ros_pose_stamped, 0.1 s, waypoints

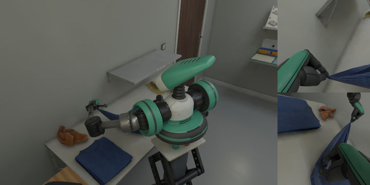R 307 28 186, -1 -4 -100, 64 77 -4, 0, tips 14 40 123, 17 53 125, 7 45 63, -10 43 56, -22 41 51. L 654 286 197, 36 -17 -92, -83 38 -40, 0, tips 8 -45 123, 17 -48 125, 7 -45 63, -10 -43 56, -22 -42 51. Base. Camera -677 635 1170, 74 -41 -53, -50 -87 -2
right_pose: {position: {x: 0.3068, y: 0.0283, z: 0.1861}, orientation: {x: 0.338, y: 0.941, z: -0.019, w: 0.000}}
right_gripper: {position: 0.0000}
right_thumb: {thumb_x: 0.0143, thumb_y: 0.0397, thumb_z: 0.1231}
right_index: {index_x: 0.0167, index_y: 0.0533, index_z: 0.1247}
right_middle: {middle_x: 0.0067, middle_y: 0.0448, middle_z: 0.0625}
right_ring: {ring_x: -0.0099, ring_y: 0.0429, ring_z: 0.0558}
right_little: {little_x: -0.0216, little_y: 0.0414, little_z: 0.0512}
left_pose: {position: {x: 0.6543, y: 0.2861, z: 0.1967}, orientation: {x: -0.530, y: 0.823, z: -0.172, w: 0.110}}
left_gripper: {position: 0.0000}
left_thumb: {thumb_x: 0.0077, thumb_y: -0.0455, thumb_z: 0.1235}
left_index: {index_x: 0.0173, index_y: -0.0480, index_z: 0.1246}
left_middle: {middle_x: 0.0067, middle_y: -0.0449, middle_z: 0.0628}
left_ring: {ring_x: -0.0102, ring_y: -0.0430, ring_z: 0.0560}
left_little: {little_x: -0.0220, little_y: -0.0418, little_z: 0.0511}
base: {forward: 0.0000, left: 0.0000, turn_left: 0.000}

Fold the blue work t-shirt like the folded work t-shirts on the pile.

right_pose: {position: {x: 0.2725, y: 0.0729, z: 0.1475}, orientation: {x: 0.315, y: 0.949, z: -0.027, w: -0.006}}
right_thumb: {thumb_x: 0.0174, thumb_y: 0.0546, thumb_z: 0.1165}
right_index: {index_x: 0.0194, index_y: 0.0375, index_z: 0.1173}
right_middle: {middle_x: 0.0067, middle_y: 0.0448, middle_z: 0.0635}
right_ring: {ring_x: -0.0105, ring_y: 0.0418, ring_z: 0.0565}
right_little: {little_x: -0.0210, little_y: 0.0406, little_z: 0.0519}
left_pose: {position: {x: 0.6491, y: 0.2979, z: 0.1578}, orientation: {x: -0.526, y: 0.825, z: -0.174, w: 0.109}}
left_gripper: {position: 0.0006}
left_thumb: {thumb_x: 0.0167, thumb_y: -0.0648, thumb_z: 0.1158}
left_index: {index_x: 0.0205, index_y: -0.0294, index_z: 0.1159}
left_middle: {middle_x: 0.0067, middle_y: -0.0447, middle_z: 0.0628}
left_ring: {ring_x: -0.0104, ring_y: -0.0433, ring_z: 0.0559}
left_little: {little_x: -0.0213, little_y: -0.0410, little_z: 0.0513}
base: {forward: 0.0000, left: 0.0001, turn_left: 0.000}
